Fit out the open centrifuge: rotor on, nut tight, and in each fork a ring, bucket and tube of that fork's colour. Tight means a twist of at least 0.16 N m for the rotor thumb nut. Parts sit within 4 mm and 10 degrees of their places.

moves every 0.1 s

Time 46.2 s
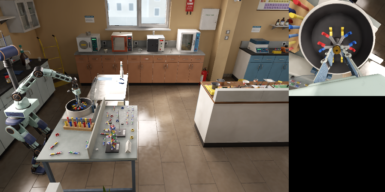C531 R303793706501600500436500577029e230683676

R498500501501556501500
R498500501501555501500
R498500501501555501500
R498500501502556501500
R498500502502556501500
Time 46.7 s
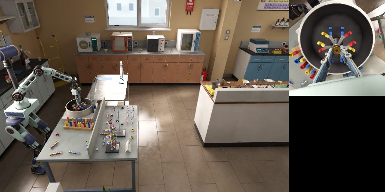C531 R303793706501600499535500594029e227683684

R498500502502556501500
R498500502501555501500
R498500502501556500500
R498500502501556500500
R498500502501555500500
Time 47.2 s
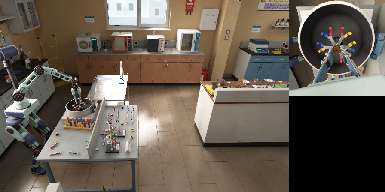C531 R302793706500600499598500517029e225684692

R498500503501556500500
R499500503501552500500
R499500503501533500500
hold
hold
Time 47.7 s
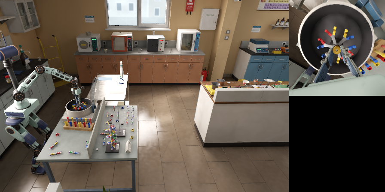C531 R302793706500600499585499448029e224685697

hold
R500500500500500500500
hold
hold
hold
R499500502500496500511
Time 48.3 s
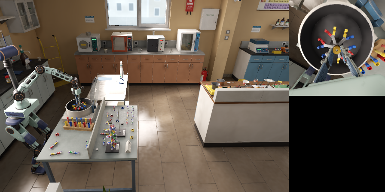C531 R302793706500600499586499448029e224685697

R499500502501490500500
R499500501501472500500
R500500500500454500500
R501500500500446500500
R501500500500444499500
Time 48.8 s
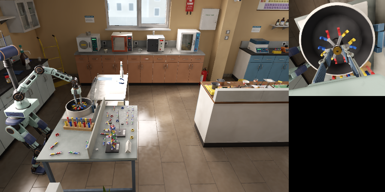C531 R302793707500600500599500516040e225684692

R500500499500444499500
R499500500499444500500
R500500500499444500500
R501500500500445500500
R500500500500444500500
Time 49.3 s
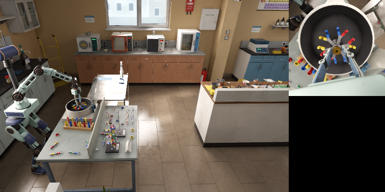C531 R302793707500600500536500593040e227683684

R500500500500444499500
R500500500500444499500
R500500499499445500500
R500500500499444500500
R500500500500444500500
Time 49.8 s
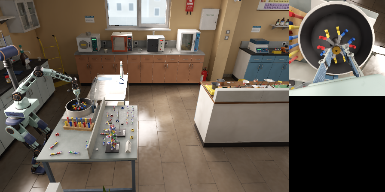C531 R302793707500600501437500577040e229683677

R500500500500444500500
R500500500499444500500
R500500500499445499500
R500500500500444499500
R500501500500444500500
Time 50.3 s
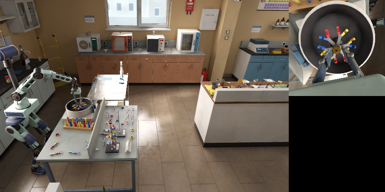C531 R302793707500600501401500484040e232685669

R500500500500443500500
R500500500500444500500
R500500499499444500500
R500501500499444499500
R499500500500444499500
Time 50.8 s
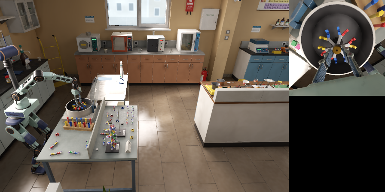C531 R302793707500600500465500406040e235688661

R499500500500444500500
R501500500500448500500
R501501500500467500500
R500500499500488500500
hold
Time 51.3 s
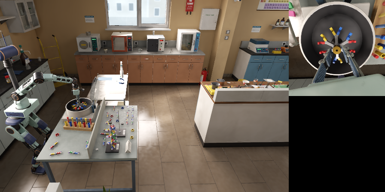C531 R302793707500600500525500403040e237691656

hold
R500500501500504500480
R500500501500509500500
R500500500500525500500
R500500501501543500500
